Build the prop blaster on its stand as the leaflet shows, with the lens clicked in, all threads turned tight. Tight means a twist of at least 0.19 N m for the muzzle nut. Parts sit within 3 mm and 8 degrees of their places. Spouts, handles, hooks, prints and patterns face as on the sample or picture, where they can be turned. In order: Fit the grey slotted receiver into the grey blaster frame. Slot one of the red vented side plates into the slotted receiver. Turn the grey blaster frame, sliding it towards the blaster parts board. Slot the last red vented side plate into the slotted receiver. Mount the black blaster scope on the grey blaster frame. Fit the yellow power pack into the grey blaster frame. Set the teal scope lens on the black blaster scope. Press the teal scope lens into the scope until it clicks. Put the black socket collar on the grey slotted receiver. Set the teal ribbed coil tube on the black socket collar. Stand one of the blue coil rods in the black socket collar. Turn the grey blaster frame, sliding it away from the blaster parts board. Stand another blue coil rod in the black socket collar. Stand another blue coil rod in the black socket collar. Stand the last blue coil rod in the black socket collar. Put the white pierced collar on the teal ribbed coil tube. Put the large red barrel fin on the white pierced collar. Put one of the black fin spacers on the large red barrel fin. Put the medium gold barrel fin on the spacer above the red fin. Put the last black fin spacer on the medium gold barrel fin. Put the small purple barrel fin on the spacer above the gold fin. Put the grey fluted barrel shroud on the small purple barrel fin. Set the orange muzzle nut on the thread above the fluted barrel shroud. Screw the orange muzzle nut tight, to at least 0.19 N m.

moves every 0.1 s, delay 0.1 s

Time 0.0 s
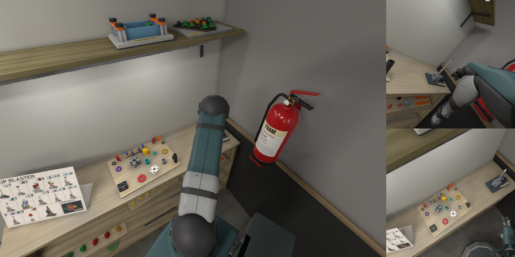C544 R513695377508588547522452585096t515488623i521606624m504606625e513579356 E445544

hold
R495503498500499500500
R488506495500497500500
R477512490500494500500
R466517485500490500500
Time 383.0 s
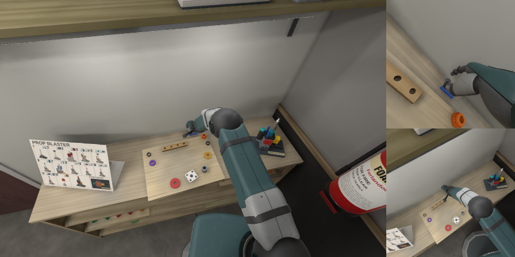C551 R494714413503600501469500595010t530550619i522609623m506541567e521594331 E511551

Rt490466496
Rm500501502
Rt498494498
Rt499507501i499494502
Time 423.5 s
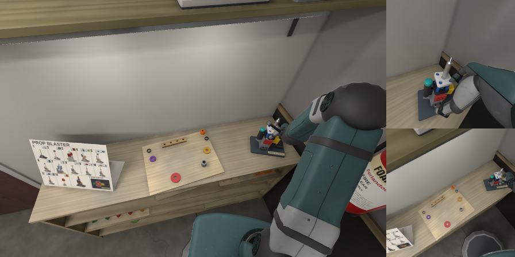C551 R601676380479593530579498561047t516504624i515588626m506543575e571553305 E511551

R443518477499490500500t500507500i500494500m500500499
R441518482499489501500t499498500i499506500m500501500
R439518485499488501500t500493500i499510500m500500501
R438518486500487501500
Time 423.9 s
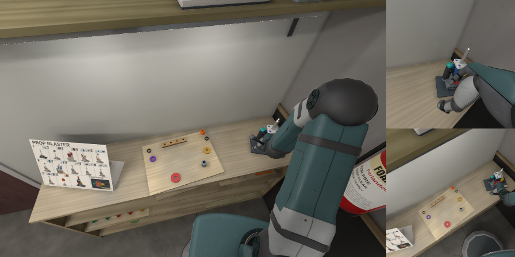C551 R578683370475593526570499571035t515513625i516580626m506543574e564552308 E511551

R438518486500487500500
R438517486500486500500
R438518486500485501500
R438518486500485501500
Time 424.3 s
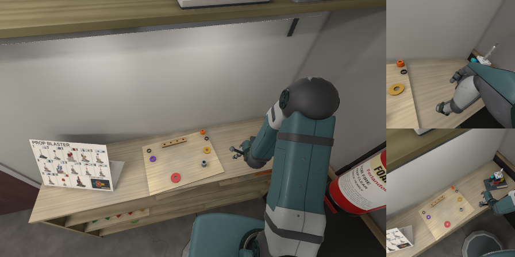C551 R553691363471593521555499584042t515508625i515586625m506543574e553556314 E511551

R437518486500484501500
R437518485499483500500
R437518485499483500500
R437518486500484501500
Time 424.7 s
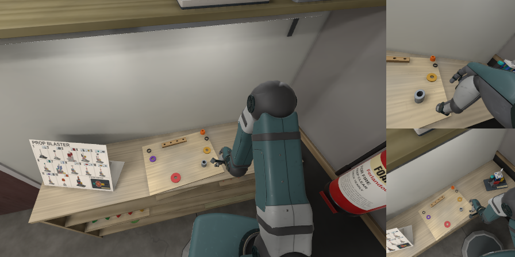C551 R527699357467594513534499594042t515508625i515586625m506543574e538563320 E511551

R437518486500484501500
R437518485500483501500
R437517485500483500500
R439517485499484500500
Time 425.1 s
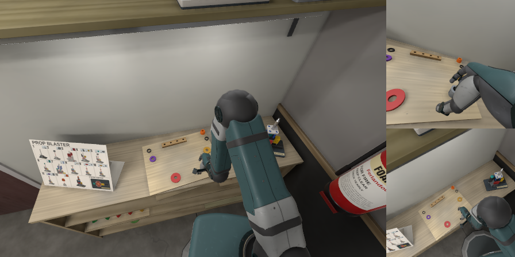C551 R501706351465593504511499599042t515508625i515586625m506543574e520570321 E511551

R444516486499486501500
R452513488500489501500
R465509492500492501500
R478506494500495500500
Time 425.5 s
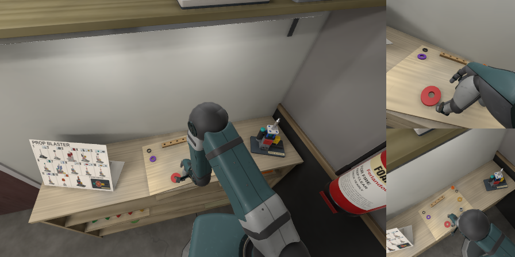C551 R479713345465593497490500600042t515508625i515586625m506543574e504577317 E511551

R488503497
hold
R499500500500500500500
hold
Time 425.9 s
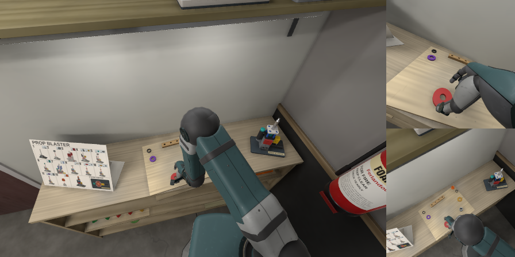C551 R473715343465593495485500599042t515508625i515586625m506543574e500579316 E511551

hold
R500505499
R500510499
R499514499
R499515500
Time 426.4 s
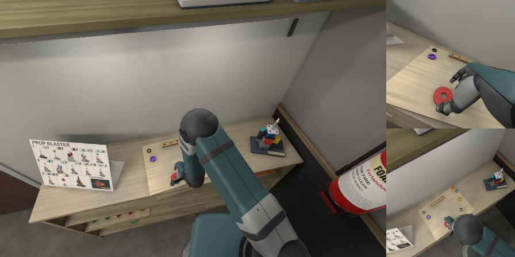C551 R473717343465593494485500599042t515508625i515586625m506543574e500581317 E511551

R500514500
R501510500
hold
R500501500
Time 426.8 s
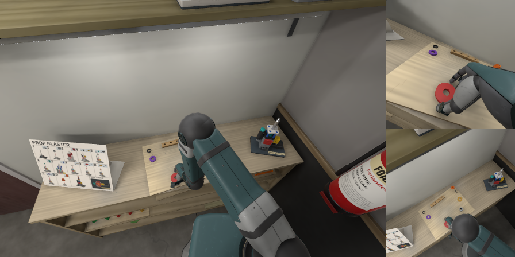C551 R472723343465593494485500599042t515508625i515586625m506543574e498586318 E511551

hold
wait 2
Rt499505500i500495500
hold
R500501499500500500500t500505500i500495500
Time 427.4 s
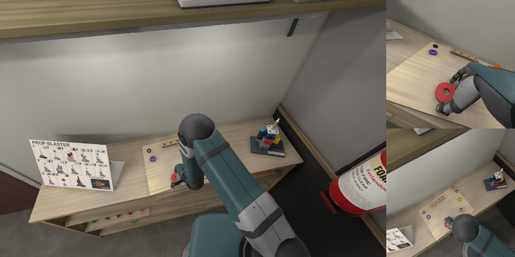C551 R472723343465593494485500599040t515509625i515584625m506543574e498587318 E511551

Rt500504500i500495500
Ri500495500
Rt500499500i500499500
Rt500503500i500497500m500500499
Rt500507499i501493499m500500497
Rt500509499i501491499
Rt500510499i501490499m500500497
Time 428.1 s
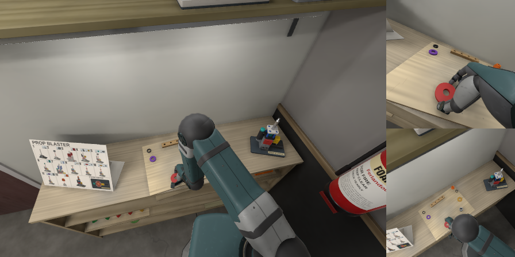C551 R472723343465593494485500599035t515511624i515579625m506543572e498587318 E511551

Rt500511499m500500497
Rm500500497
R500500500m500500497
R501494501
R503486502500501500500i500490499m500500497
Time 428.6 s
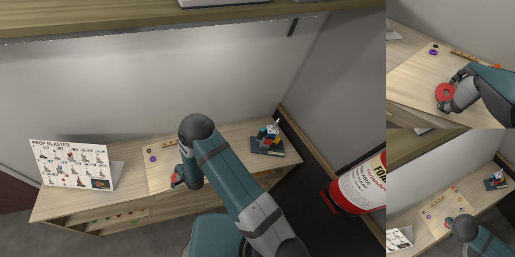C551 R472723343465593494485500599034t515512624i515579625m506544568e498587318 E511551

R512480504500503500500
R523478507500506500500m500500497
R535474513500509500500
R544470517500512500500
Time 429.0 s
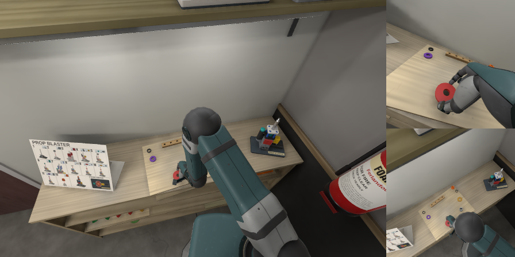C551 R477715345464593496490500599034t515512624i515579625m506544565e503579318 E511551

R551470518500514500500m500501499
R555471519500515500500
R556472521500515500500
R556473521500515500500
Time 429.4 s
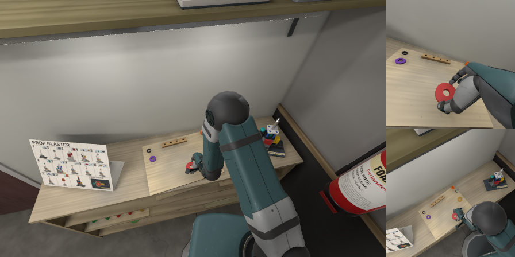C551 R497703352464593503509500600034t515512624i515579625m506544563e518567318 E511551

R557474521500515500500
R558473522500515500500
R558473522500515500500
R558474521500514499500
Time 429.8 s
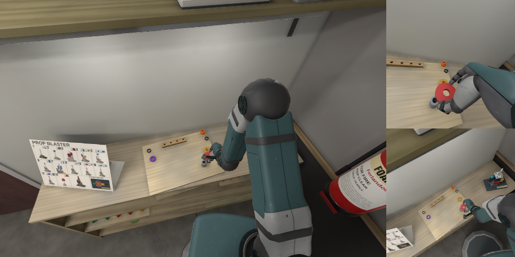C551 R520691361465593511531500595034t515512624i515579625m506545563e535556314 E511551

R558474521500514499500
R558473522500514500500
R557473522500513500500
R558474521500512499500
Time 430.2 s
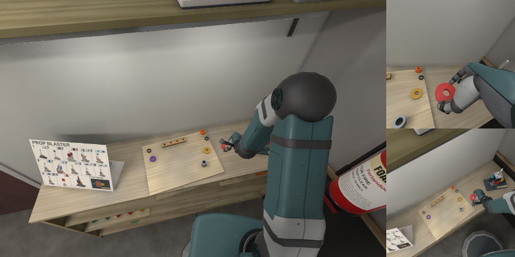C551 R544680371468593518550501587034t515512624i515579625m506545563e548548307 E511551

R558474521500512499500
R558473521500511500500
R557473521500511500500
R557473521501510499500
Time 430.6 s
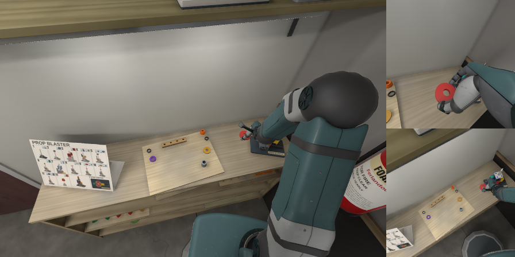C551 R568669380472593523564501577034t515512624i515579625m506545563e556545301 E511551

R558474521501509499500
R557475520500509500500
R554477519500508500500
R549480517500507500500
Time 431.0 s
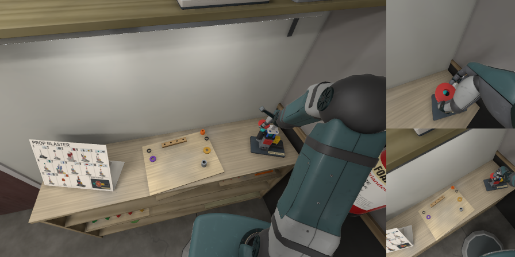C551 R591658389475593527574501567034t515512624i515579625m506545563e563544298 E511551

R539488513501505500500
R528497509501504500500
R517505506
R510509503500501500500
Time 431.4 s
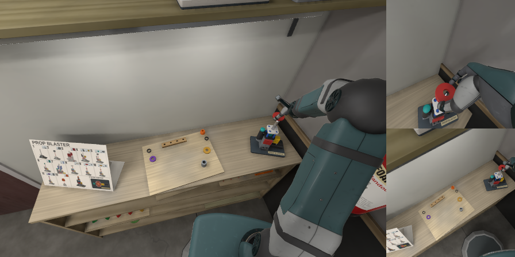C551 R607652395477593529580501560034t515512624i515579625m506545563e568547300 E511551

R505507501
hold
hold
hold
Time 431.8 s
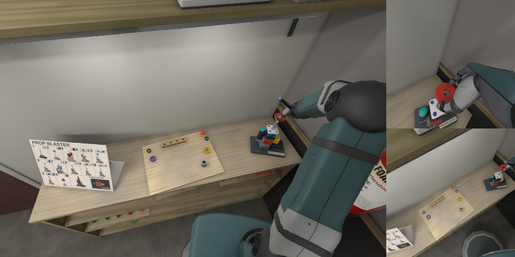C551 R610655396478593529580501560034t515512624i515579625m506545563e570549302 E511551

hold
R501504501502500499500
R501508502503500499500
R501511501
R500512501
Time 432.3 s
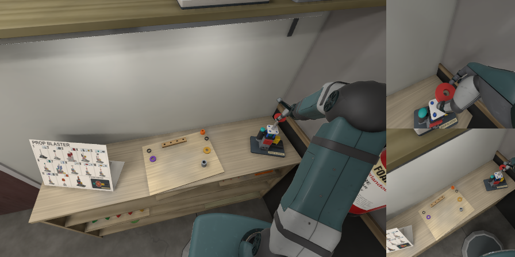C551 R611657397479593531580499559034t515512624i515579625m506545563e571550303 E511551

R500516500500500500500
R500520500
R500527500
R500532500
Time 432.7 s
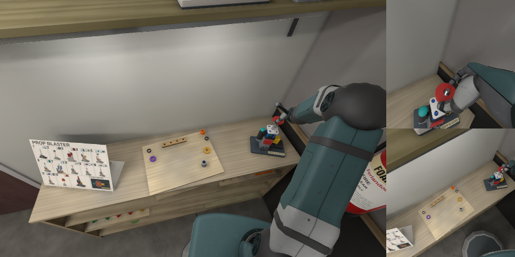C551 R611663397479593531580498559035t515512624i515578625m506545563e572554306 E511551

R500532500
R500528500
R500520499
R500513499
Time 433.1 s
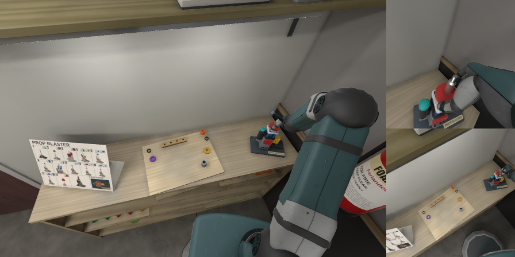C551 R610676397479593531580498559034t515512624i515578625m506545563e575561311 E511551

hold
R500502500t499510499i502491499m500501499
hold
hold
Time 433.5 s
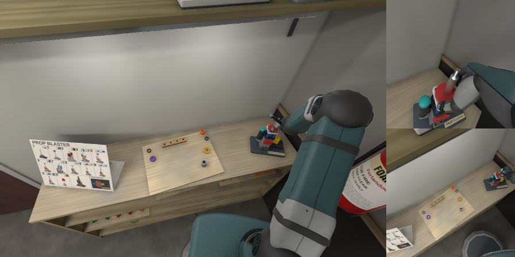C551 R611679397479593532580498559035t515512624i515578625m506545563e576563313 E511551

hold
hold
Rt500505500i500495500
Rt501500500i499500500
Rt500498500i500502500
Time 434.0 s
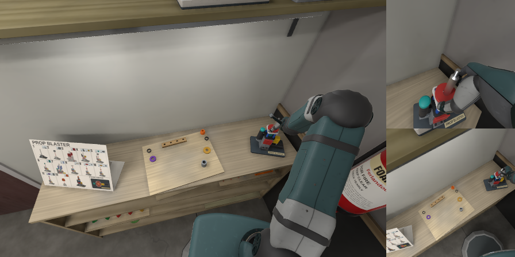C551 R610679397479593531580498559035t515512624i516578625m506545562e576563313 E511551

Rt500496500i501504500
Rt499495500i500507500m500499503
Rt500496500m500498507
Rm500498507
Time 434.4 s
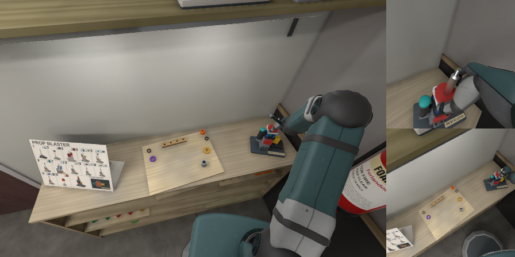C551 R610680397479593531580498559041t515508624i516583625m506545563e576563313 E511551

Rt500499500i500501500m500499507
R500497497m500500505
R499492493
R497485485500501500500t500502500
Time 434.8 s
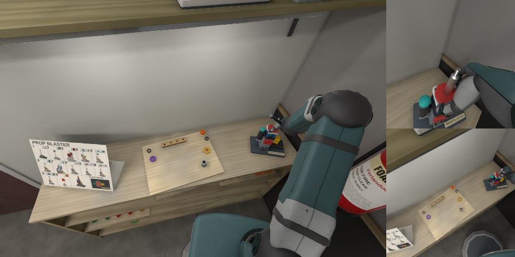C551 R610679396479593531580498559044t515506624i515586625m506543572e576563312 E511551

R495478475m500500501
R491476470500501500500
R485478474500500500500
R477485485500498500500
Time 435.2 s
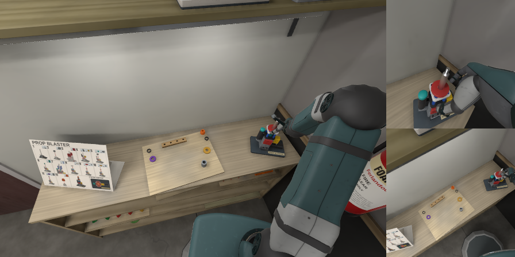C551 R608671387480593532581498558043t515507624i515586625m506543574e573553305 E511551

R469492499499495500500
R469498507499494500500
R475502509500495500500
R484502508500497500500
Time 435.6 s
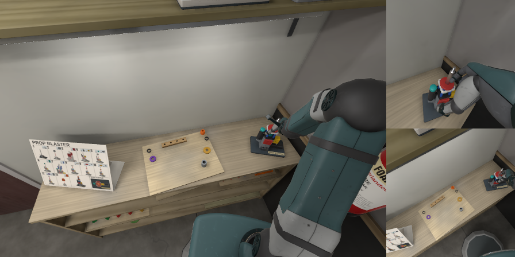C551 R597667384478593530578498563043t515507624i515586625m506543574e567548302 E511551

hold
hold
R499500500500500500500
hold
R500500500
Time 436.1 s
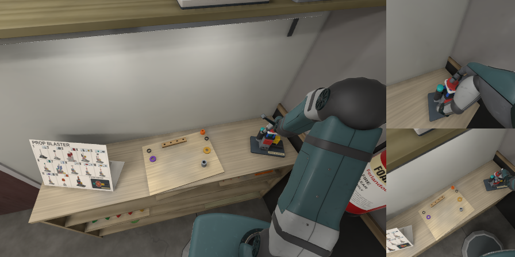C551 R593667386477593530576498565043t515507624i515586625m506543574e566549303 E511551

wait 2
R498502501
R496503502500499500500
R497502501
hold
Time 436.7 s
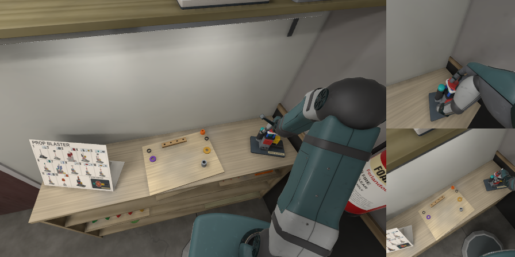C551 R592668387476593530575498566043t515507624i515586625m506543574e566549303 E511551

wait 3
Rt500498500i500503500
Rt500492501i500509500
Rt500485500i500515499
Rt500484499i500515498
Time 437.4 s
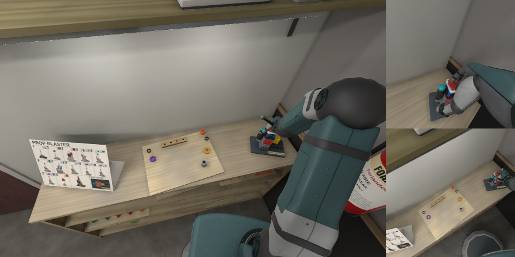C551 R592668387476593530575498566048t515504625i515590626m506543574e566549303 E511551

Rt500489498
hold
hold
hold
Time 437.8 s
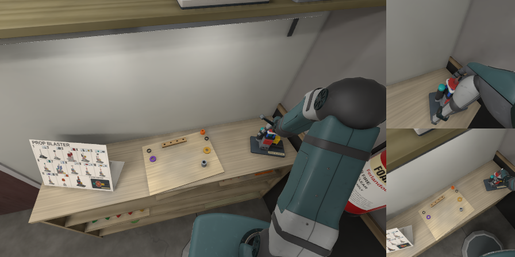C551 R592668387476593530575498566071t515489623i515605624m506543574e566549303 E511551

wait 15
R494504502500499500500t500506501i500495501
R486509505501498501500t500516501i500482498
R476516508501497501500t500516498i500483496
R467522511501495501500t500513493i500485488
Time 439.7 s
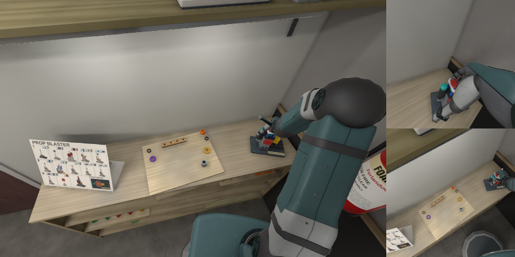C551 R589670388476592530574498567060t515495624i515597625m506543574e565550305 E511551

R458528513501493502500t501512486i501488485
R452531515502493502500t501510486i501489489
R450533516502492502500t501511490i501492495
R449533516502492502500t500505495i500498499
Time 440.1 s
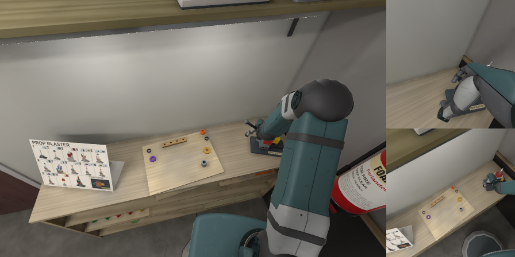C551 R573681393471591529568499573031t516514612i516576609m506543574e560558314 E511551

R449533516502493503500i500498500
R449533517502493503500t500501499i500498499
R450534517501493503500t500507498i501492497m500500498
R450534517501493503500t500502499i500497499m500501500
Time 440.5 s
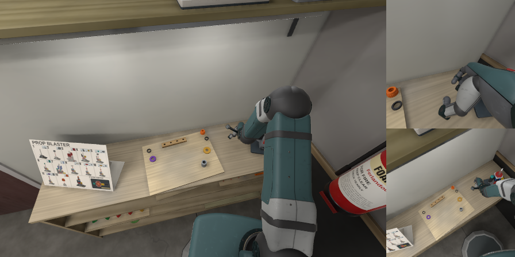C551 R551696400465589527559499580024t516519607i517572608m506543574e552570325 E511551

R450534516501493502500t501507498i501494498m500500498
R452533516502493502500t500499501i499504502m500500501
R457530514501494502500
R464525511501496502500
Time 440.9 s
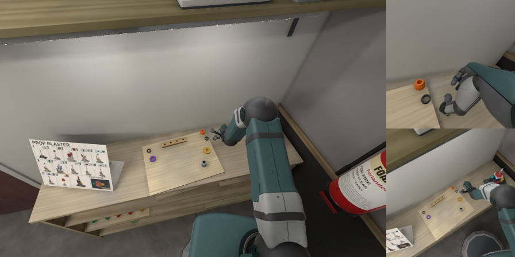C551 R531710407459588524551500586016t517525605i517567606m506543573e541585332 E511551

R475517508501497502500m500500501
R484511505501498501500
R492505503
hold
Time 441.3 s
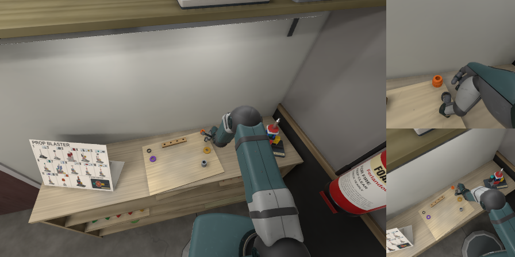C551 R519718411456587523546500589021t516522606i517572608m506543574e535595334 E511551

hold
hold
hold
R500505500
R500511499
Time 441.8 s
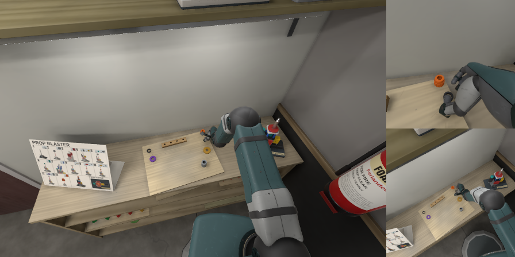C551 R518719411456587523546500589021t516522606i517572608m506543574e535595334 E511551

R500515499
R501517500
R501514500
R501509500
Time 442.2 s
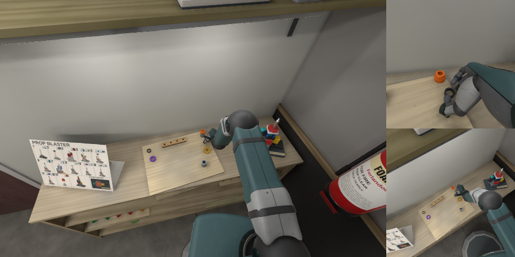C551 R518725411456587523546500589021t516522606i517572608m506543574e535601335 E511551

R500504500
hold
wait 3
R500501500t501505500i501495500
hold
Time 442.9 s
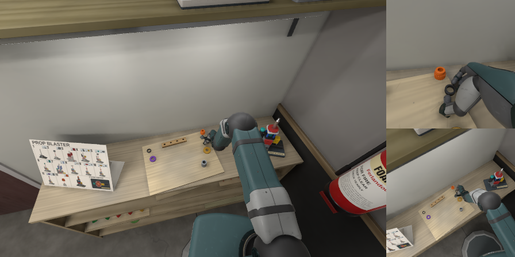C551 R518727411456587523546500589021t516522606i517572608m506543574e535603335 E511551

R500502499i501495500
Ri500495500
Ri500495500
Rt499498500i500499500
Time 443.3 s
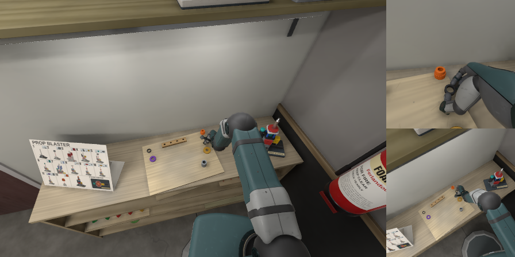C551 R518727411456587523546500589014t518526606i518566608m506543574e535603336 E511551

Rt499501499i500498498m500500498
Rt500502499i501497498m500500497
Rm500500497
Rt500504499i501496499m500500497
